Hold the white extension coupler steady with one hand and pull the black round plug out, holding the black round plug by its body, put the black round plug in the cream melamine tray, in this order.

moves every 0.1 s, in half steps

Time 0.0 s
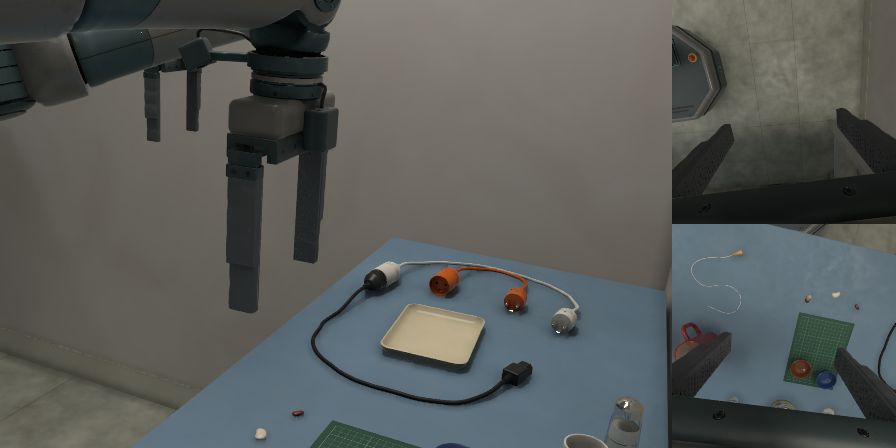C518 R490570408500600500536500593128e433505344 L425575603500600500536500593128e477505537

R496498498 L496498498
R498500508502504501500 L508500497500504500500
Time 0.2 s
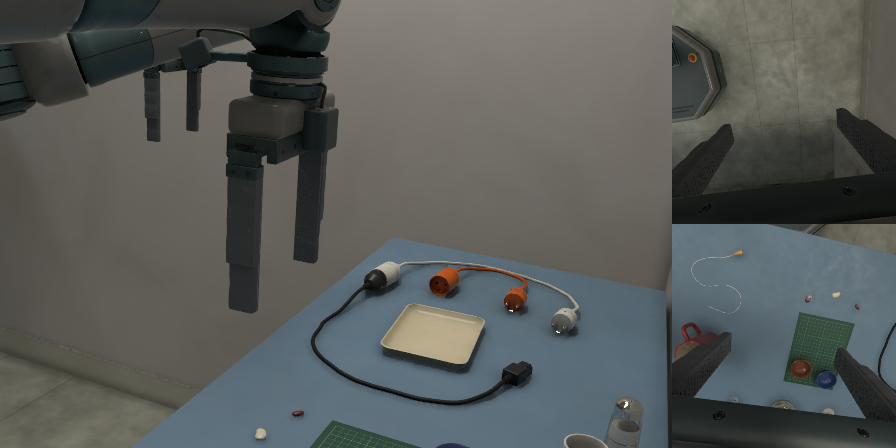C518 R490570408500600500536500593128e433505344 L425575603500600500536500593128e477505537

R501502522506510501460 L523506493498510499460
R505506546514518504460 L550514488496520498460
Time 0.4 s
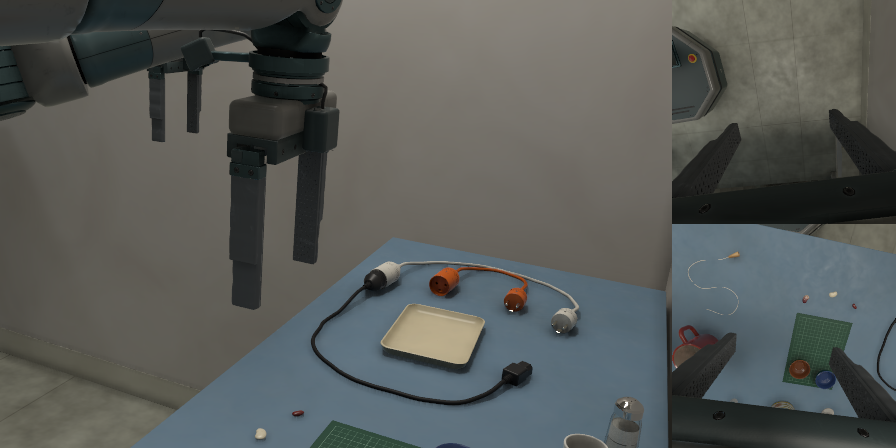C518 R490570410500600502539499592101e433505345 L427576603500600500538501592095e477505536

R509510566519526507460 L575522482495528497466
R512512583525534507500 L595528476495536497500
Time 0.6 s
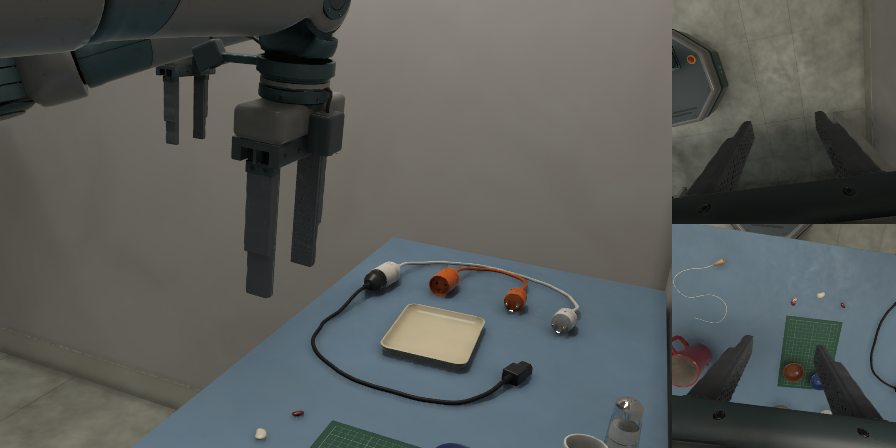C518 R491571413498600505543496590076e434507347 L432577602500600498543501590076e479505533

R512512592529538509500 L609530474495542497500
R513512594531542510500 L612532473493546497500
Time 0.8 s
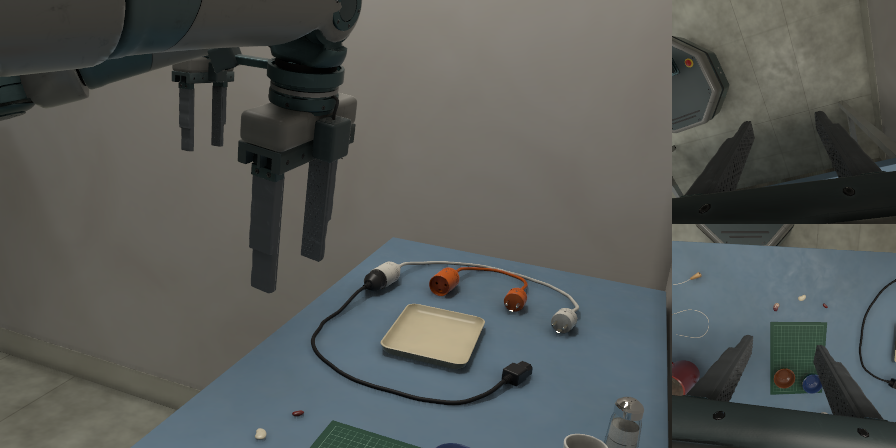C518 R492572420497599513552491585076e436509349 L440580600500600497553503585076e481506529

R513512594531542510500 L612532473493548497500
R514510593531542510500 L612532473493548497500
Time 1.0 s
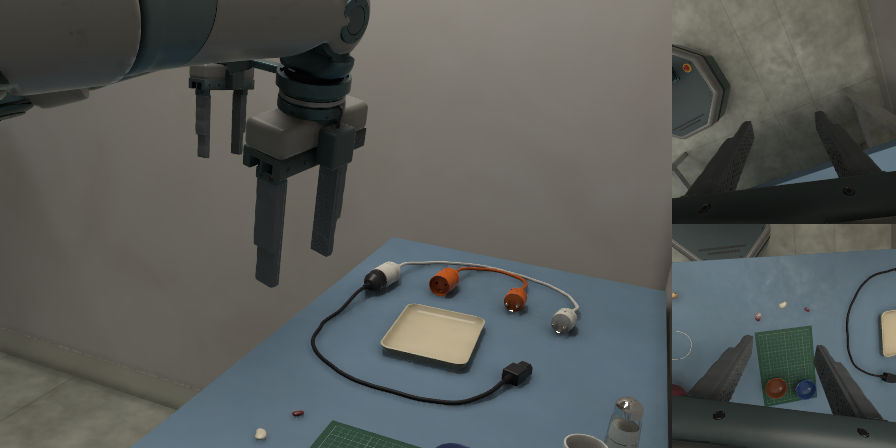C518 R494573430496597523564485575076e438512351 L451583597500600494566504575076e482507524

R514510593532542508500 L610532472493548497500
R514508588532542508500e514532517 L610532472491546496500
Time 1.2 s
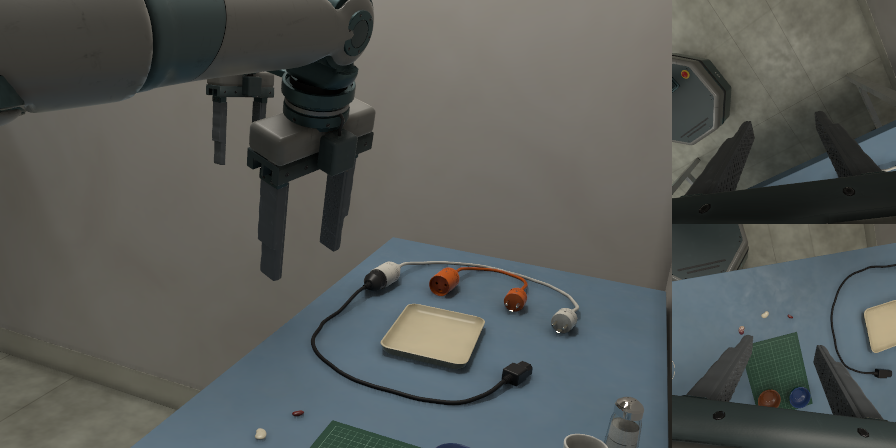C518 R495574437496595531573481566076e439515353 L460586595499600492575506566076e483508521

R515510586531542510500 L607532473491546496500
R515508586531542510500 L607530473492546494500
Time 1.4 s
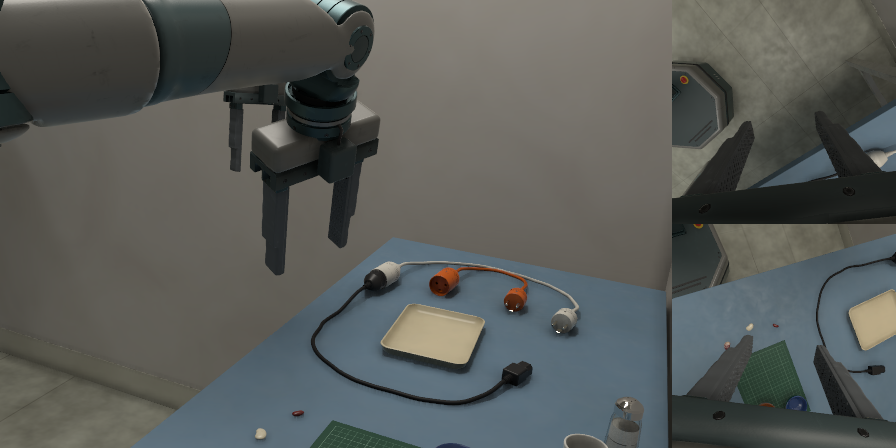C518 R496575444498592539580478555076e440517354 L469589593499599489583507555076e484509519

R515508586531542510500 L607530475494548495500
R516508585532542508500 L607530475494548495500
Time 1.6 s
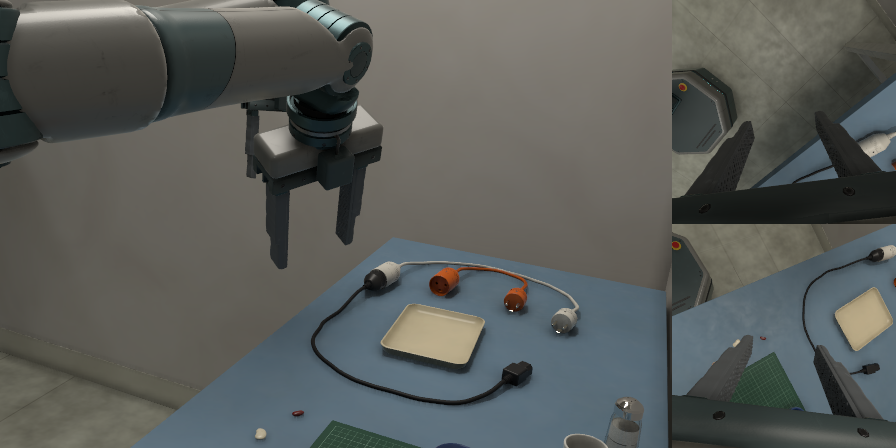C518 R497576449500589545585477547076e441520355 L475591592499599488588507547076e485510517

R516506585532542508500 L607530473494548495500
R516506585532542508500 L607530473493546497500
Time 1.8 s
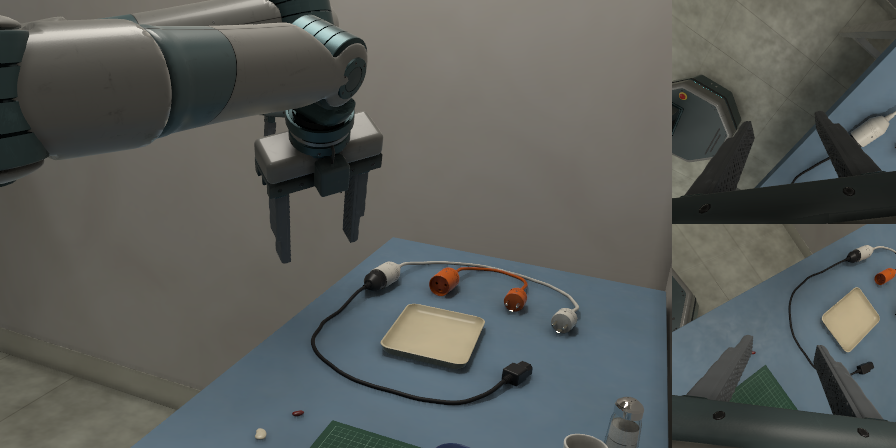C518 R499577458504584553592475532076e441522356 L486594590498599486595507532076e485512516

R518506585531542510500 L607530473493546497500
R518506584531542510500 L607530475491546496500
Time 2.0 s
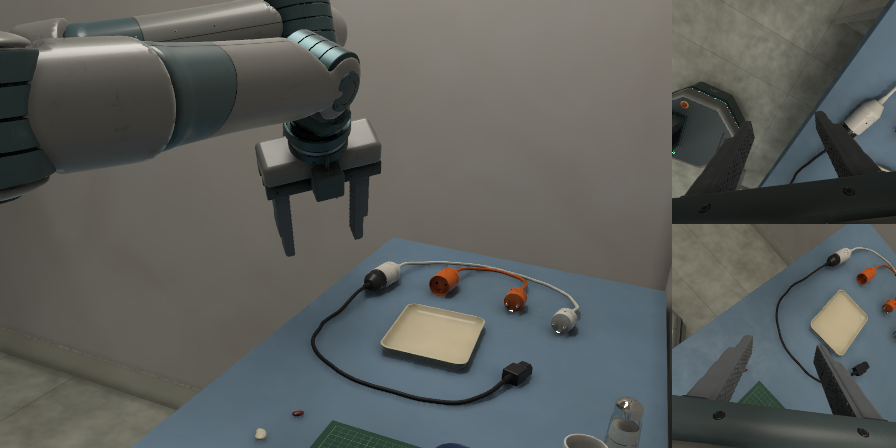C518 R501577463507581558594476522076e442525357 L493596588496599485597507523076e486514515

R518506584531542510500 L607532475492548494500
R519506582532544508500 L607532475492548494500
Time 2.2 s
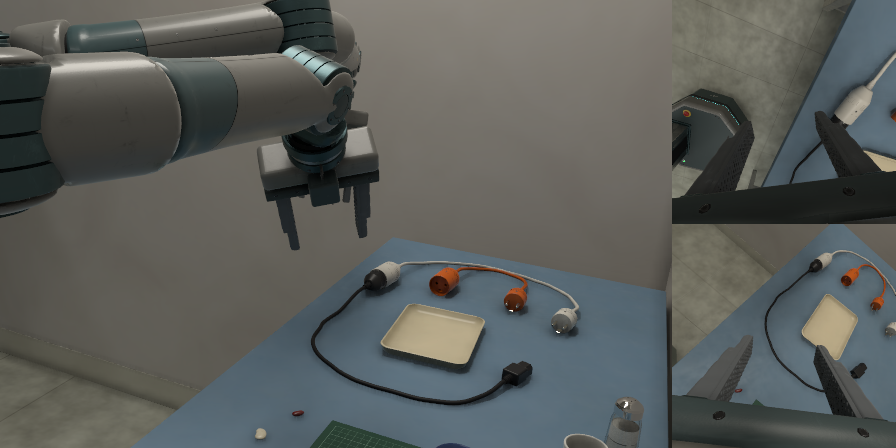C518 R502578469512577563597477509076e443527359 L501598586495598483599507510076e486516516

R518506584532544508500 L609532474494546495500
R518506584532542508500e510508536 L609534474494546495500
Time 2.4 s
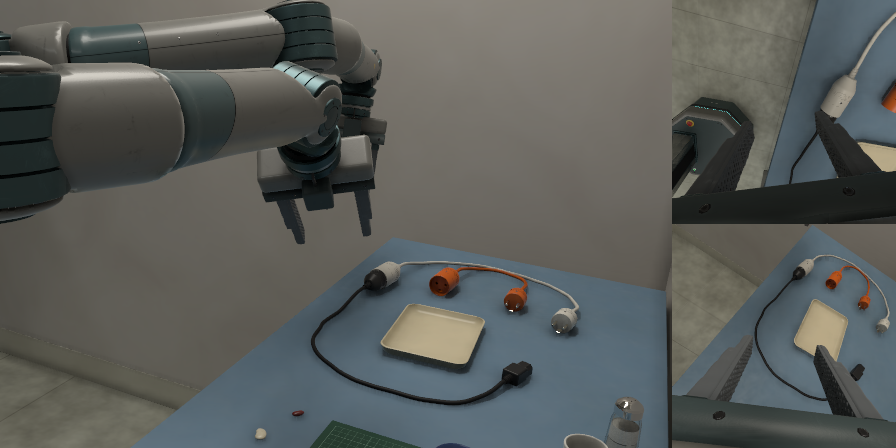C518 R505579478520570568598480492076e443528360 L512602584493598481600506493076e486519518

R519506586532542508500 L607536475494546495500
R522506585532542508500 L604542476492546494500
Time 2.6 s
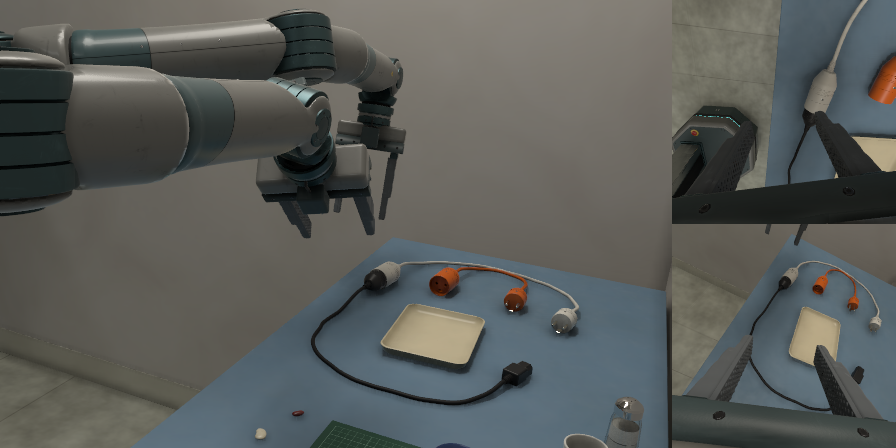C518 R507580484526565571596484479076e444528363 L521605582491598480598505480076e486522521

R520506589532542508500 L596548478491546496500
R521506587531542510500e509484570 L579558482491546496500
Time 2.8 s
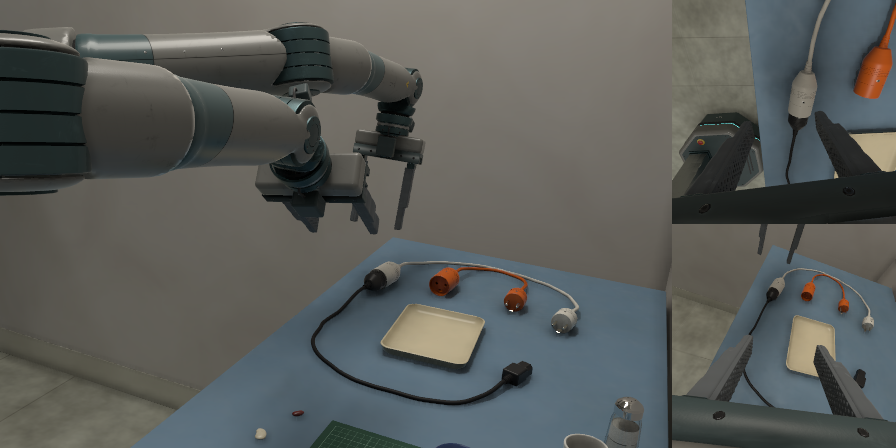C518 R509581491533560573594488467076e445526368 L529609580489597479595504468076e486527525

R518508585531540510500e511510571 L555570486492544494500
R515506577527534508500e510538560 L530570492494538495500
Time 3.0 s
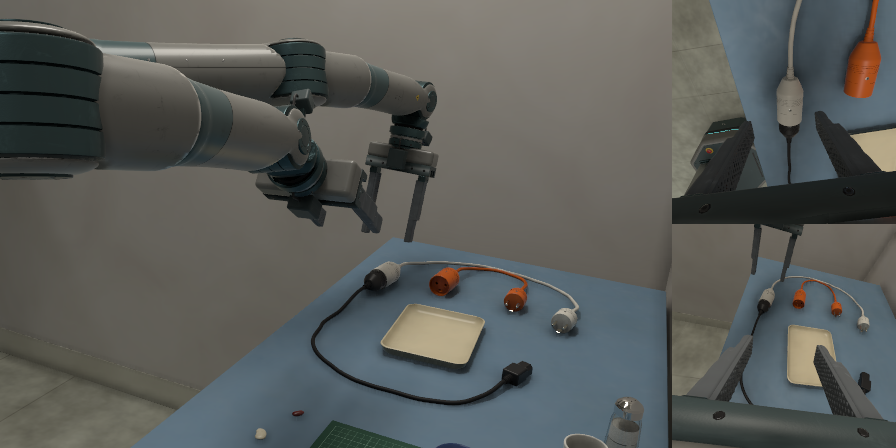C518 R511581498539555573590494457076e445525373 L534615579487597478590502457076e485533531

R511504562523528506500 L513562495495530496500
R507500541516520503500 L503542497497520497500
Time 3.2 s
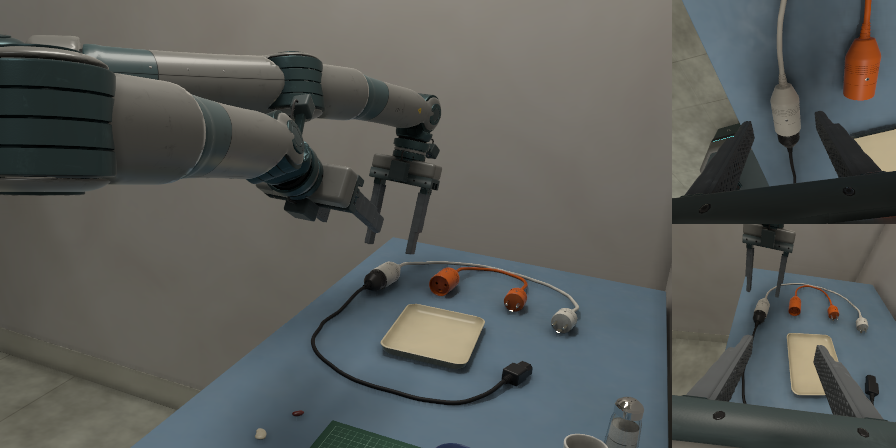C518 R512582502543552574587497451076e446529377 L535619579486597478587502451076e484538534

R503498521 L499522497
R500496509504506500500
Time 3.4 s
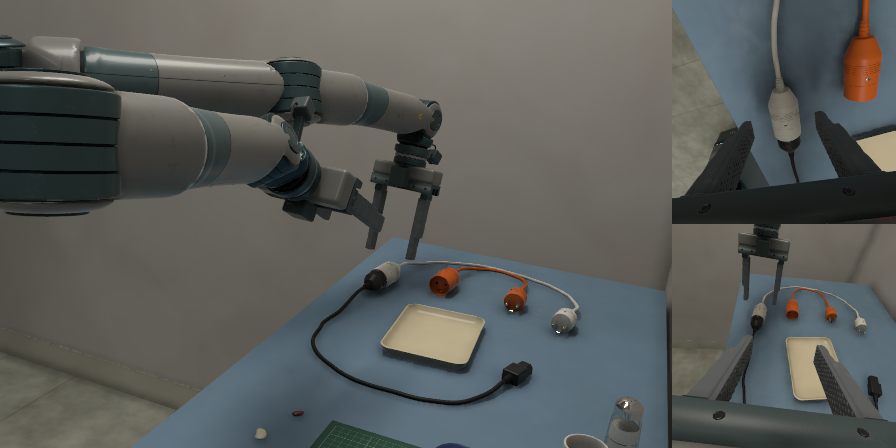C518 R512582505546550573585500447076e447533379 L535622579486597478585501447076e483541536

hold
hold
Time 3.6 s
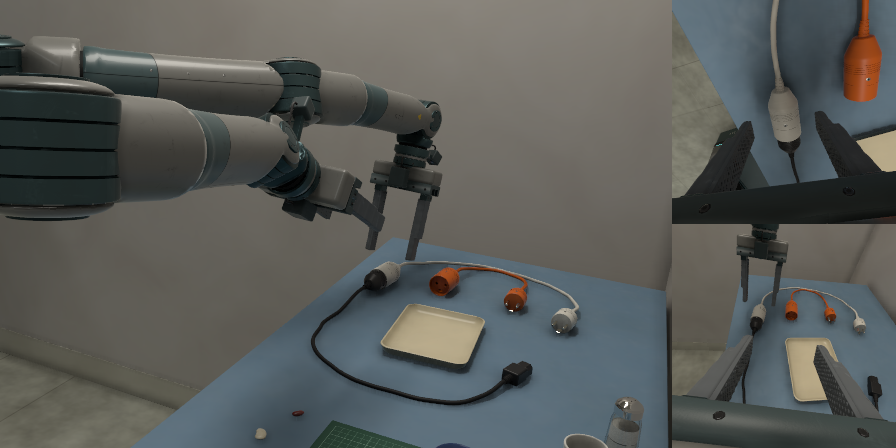C518 R512582505546550573585500447076e447533379 L535622579486597478584500447076e483541536

hold
R496498498
hold
L495496497
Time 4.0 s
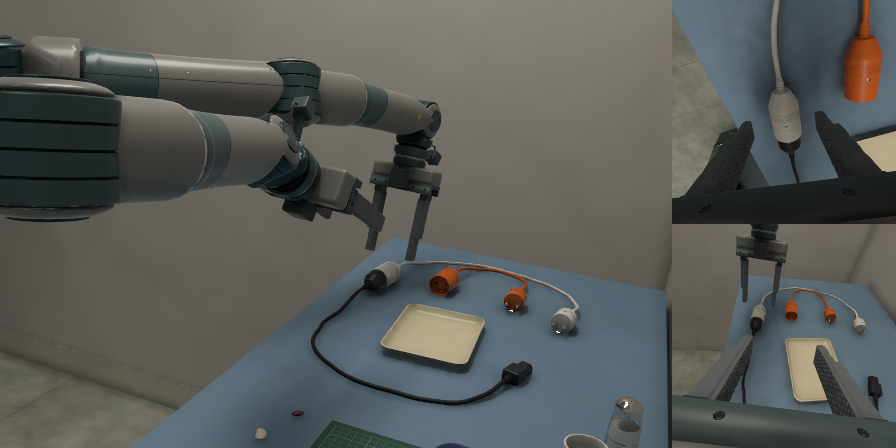C518 R513582505546550573585500447076e447534379 L535622579486597478585500447076e483541536

R493496497 L491494496
R490496498
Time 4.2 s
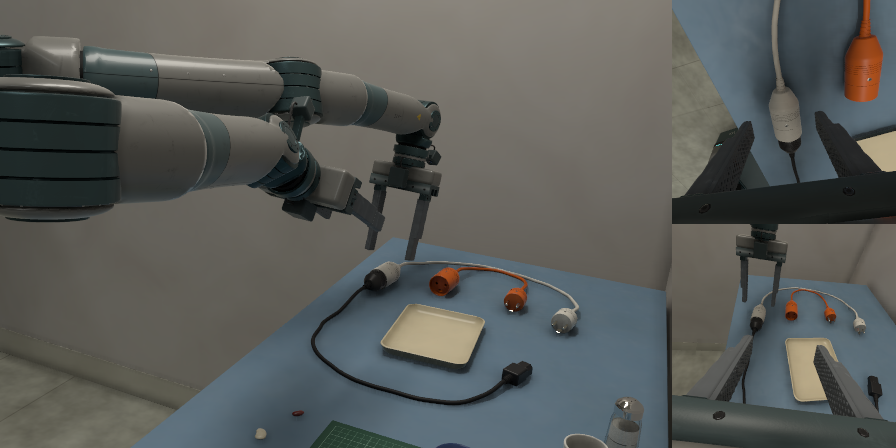C518 R512582505546550573585500447076e447534379 L535622579486597478585500447076e483541535

L491494496
hold
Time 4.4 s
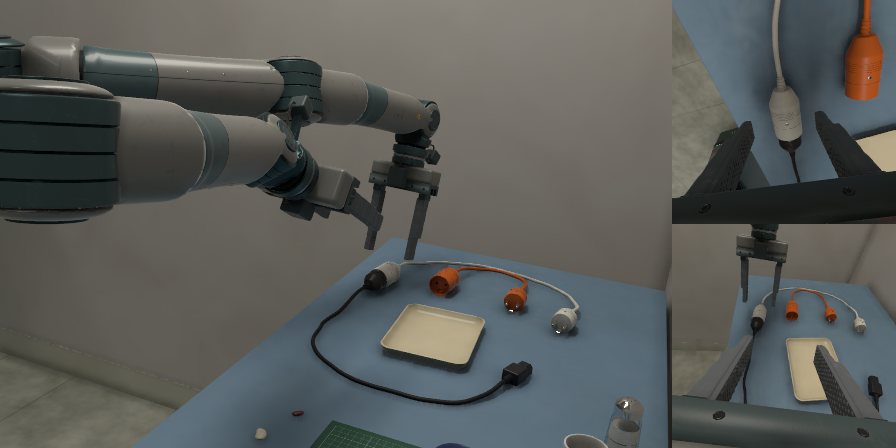C518 R512582505546550573585500447076e447534379 L535622579486597478585500447076e484540535

hold
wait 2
L495514491500500500481
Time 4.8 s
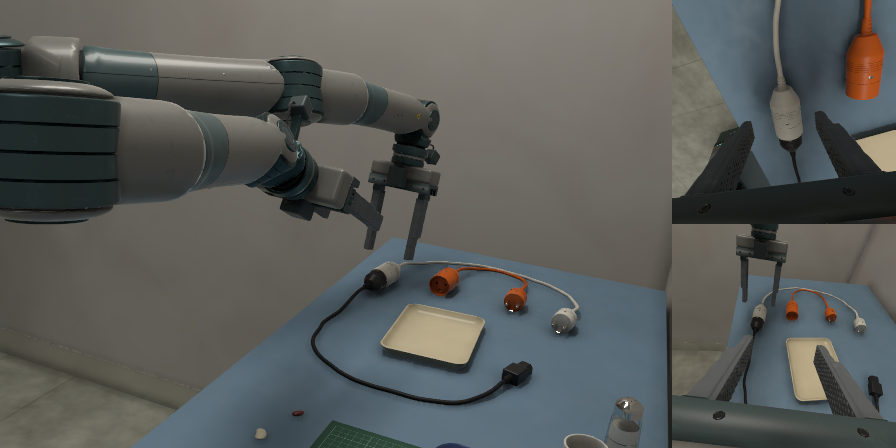C518 R512582505546550573585500447076e447534378 L534622579486597478585500447076e484540534

L494532489
L494552484
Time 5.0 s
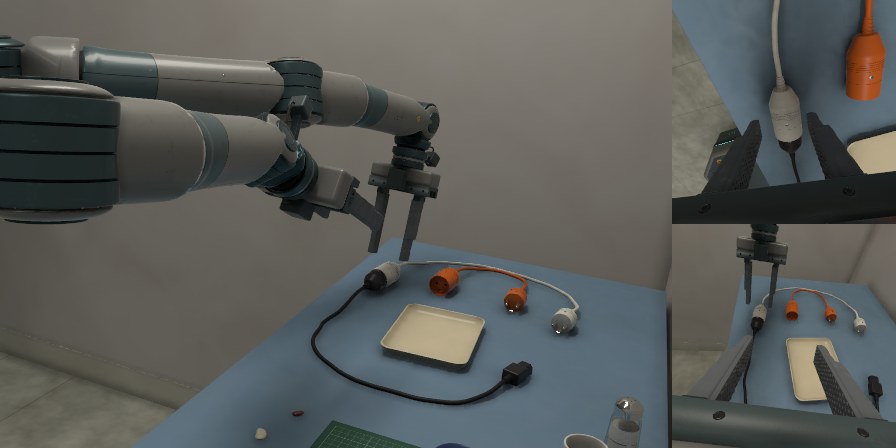C518 R512582505546550573585500447076e447534378 L534624578486597478585500447057e484541534

L492560483
L492554483
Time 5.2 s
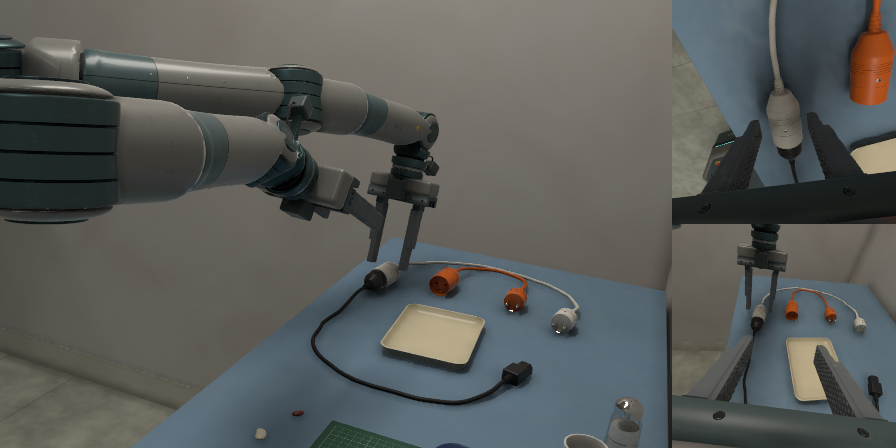C518 R512582505546550573585500447076e447534378 L534629577486597478585500447057e484544533

R496498498 L492544488
L493526490
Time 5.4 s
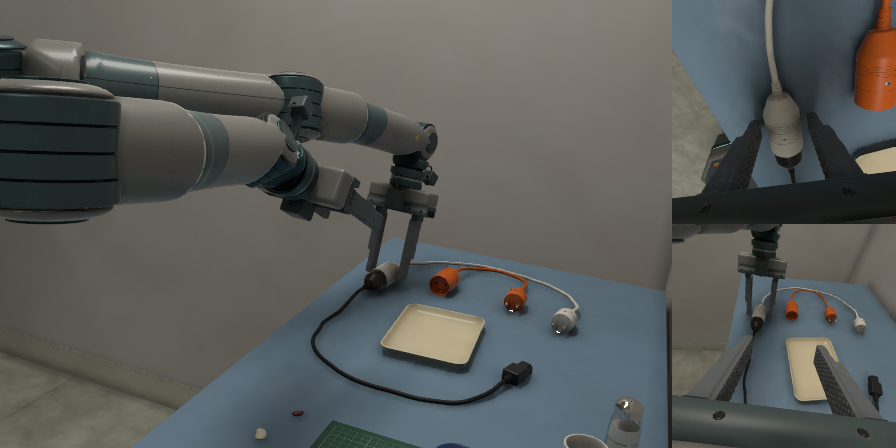C518 R512582505546550573585500447076e447534378 L534633576486597478585500447057e484546532

hold
hold
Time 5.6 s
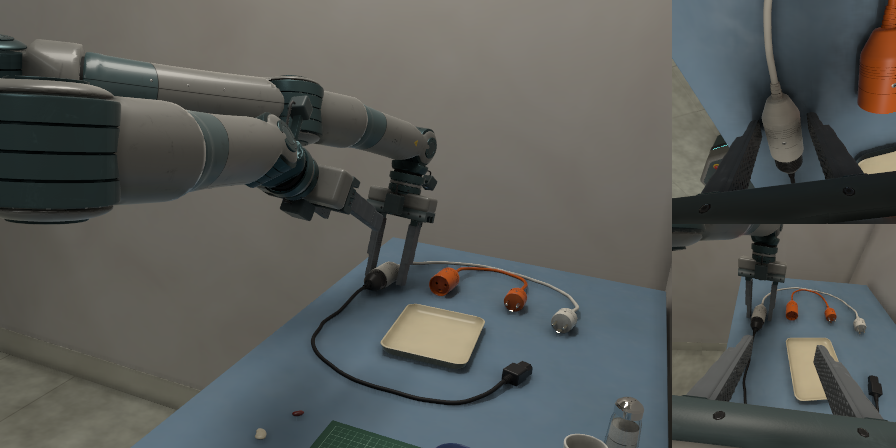C518 R512582505546550573585500447076e447534378 L534635576486597478585500447057e484547532

L496498498501500498473
hold
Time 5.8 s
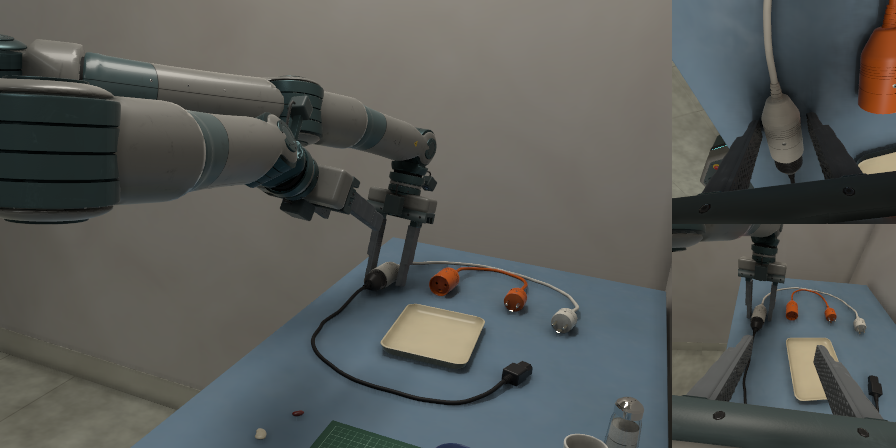C518 R512582505546550573585500447076e447534378 L534635576486597478585500447043e484547532

hold
hold
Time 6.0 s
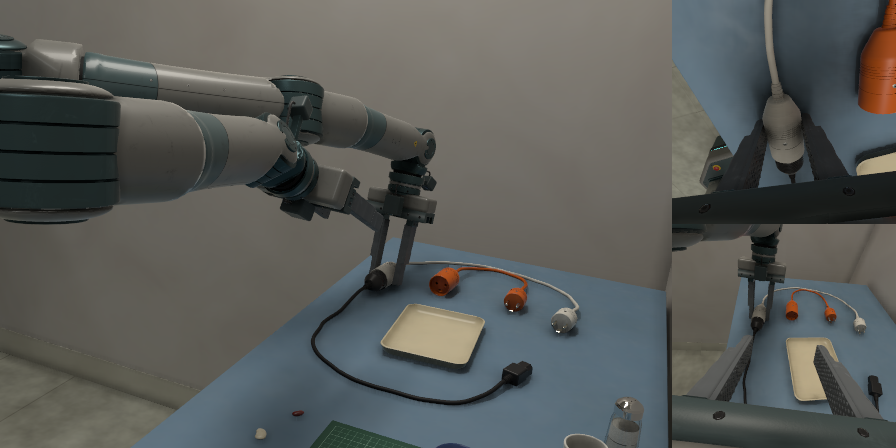C518 R512582505546550573585500447076e447534378 L534635576486597478585500447041e484547531

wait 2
L495478496
L495458491
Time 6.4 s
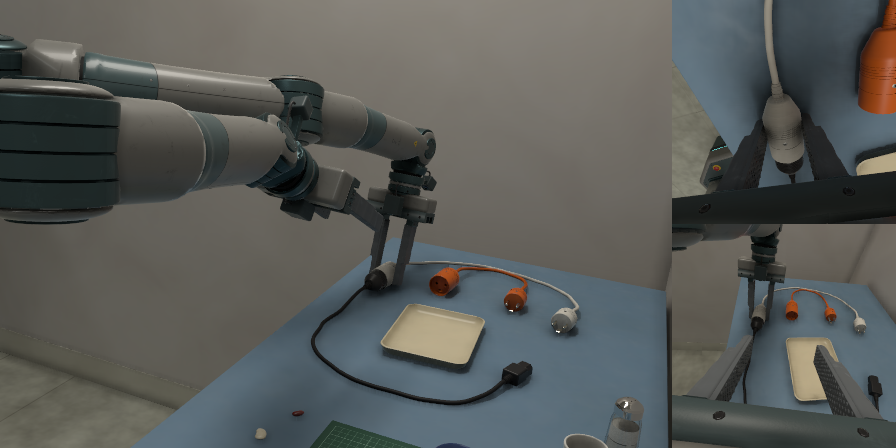C518 R512582505546550573585500447076e447534378 L534635576486597478585500447041e484547531

L493428486
L491404481
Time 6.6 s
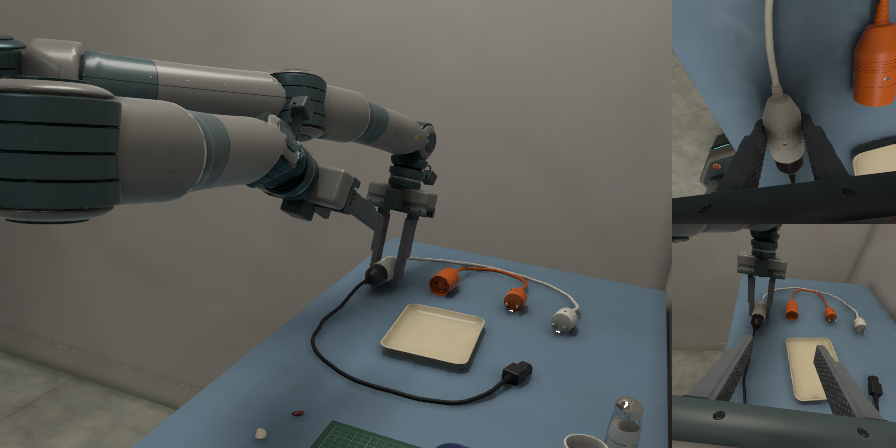C518 R512582505546550573585500447076e447534378 L534631575487597478585500447041e485544529

L491386476
L490378469
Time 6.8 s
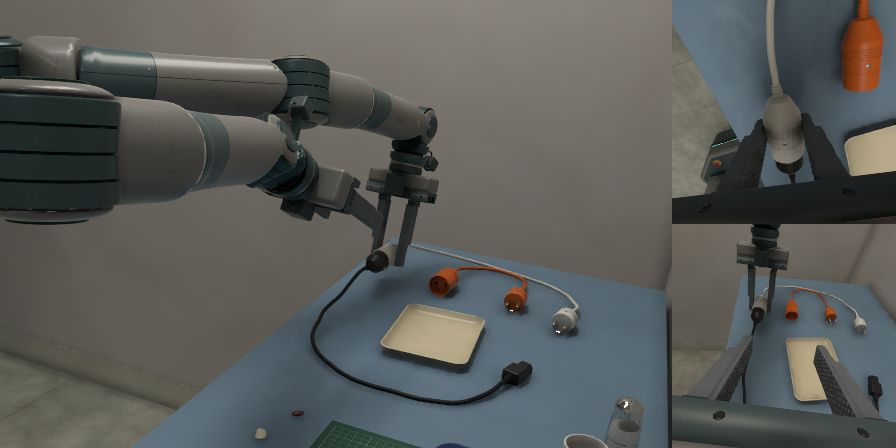C518 R512582505546550573585500447076e447534378 L533625574487597478585499447041e487537525

L487382457499500502500
L486392440
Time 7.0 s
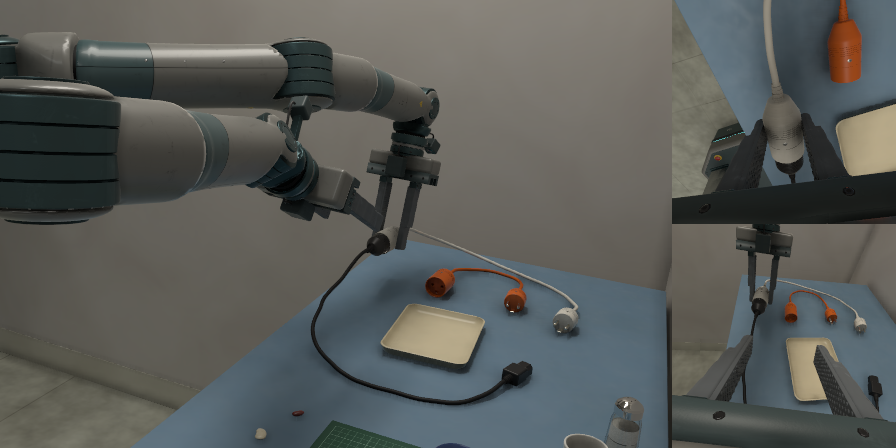C518 R512582505546550573585500447076e447534378 L533615572487597479585500447041e487531521

L480408420
L477426403
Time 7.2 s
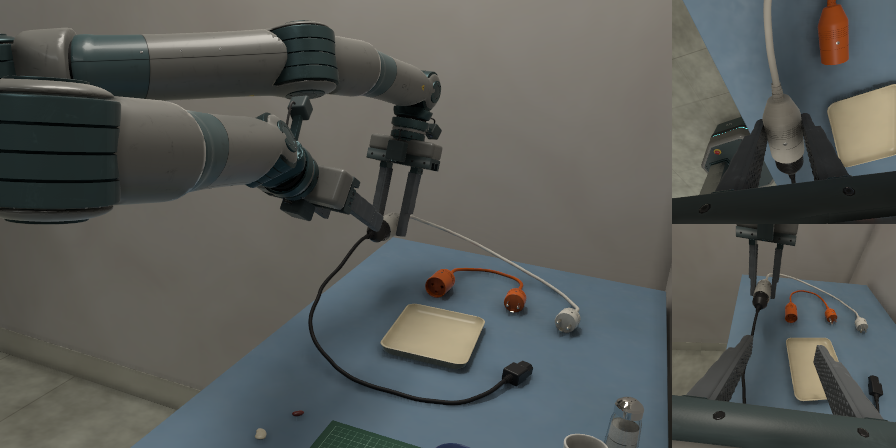C518 R512582505546550573585500447076e447534378 L532607567487597478585500447041e488525514

L476446390
L473462382e497458384
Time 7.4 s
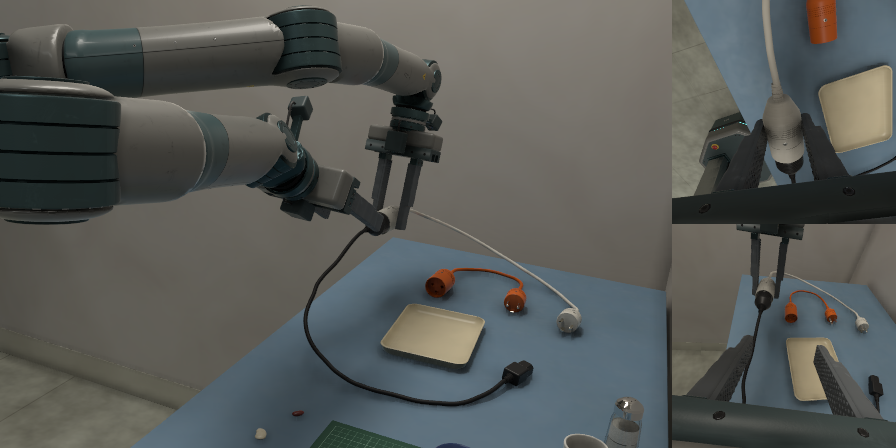C518 R512582505546550573585500447076e447534378 L530601557487597478585499447041e488520504

L473476377
L473484377
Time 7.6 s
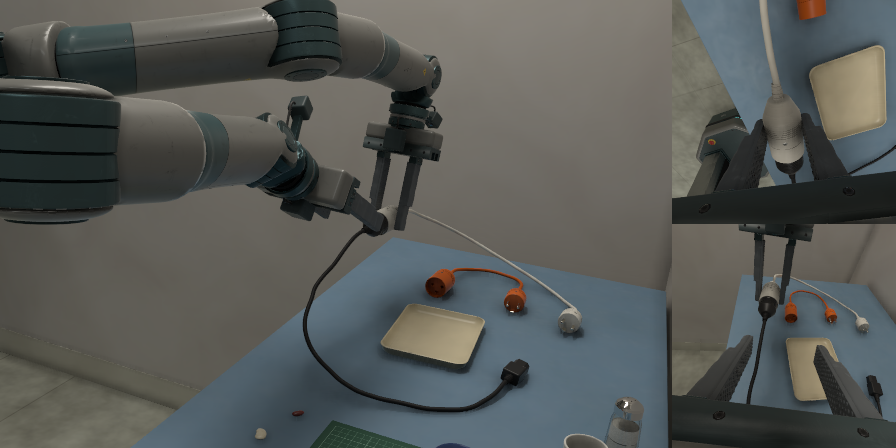C518 R512582505546550573585500447076e447534379 L529599550487597478585499447041e488516494

L473490377
L475490383
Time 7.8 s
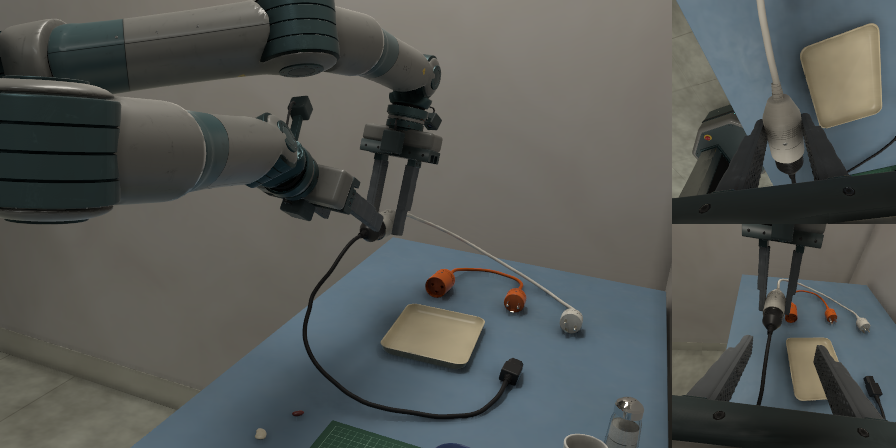C518 R512582505546550573585500447076e447534379 L527598541487597478585500447041e486514485

L477492401
L483492424
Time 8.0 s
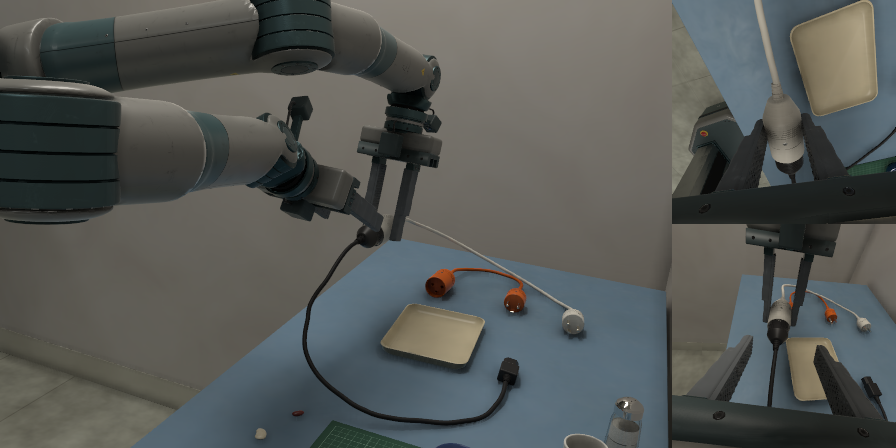C518 R512582505546550573585500447076e447534379 L525598530487597479585500447041e485513477

L487494452
hold
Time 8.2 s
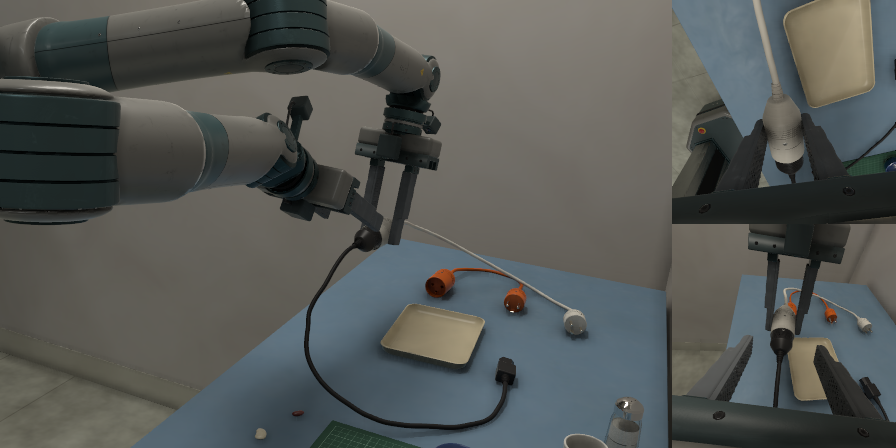C518 R512582505546550573585500447076e447534379 L524597526487597479585500447041e484513472

hold
hold
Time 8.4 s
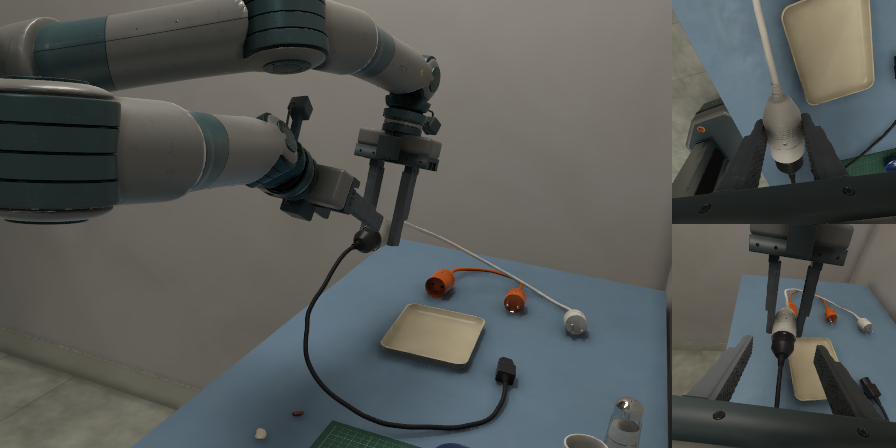C518 R512582505546550573585500447076e447534379 L524597524486597478585500447041e483513472

hold
hold
R501508507
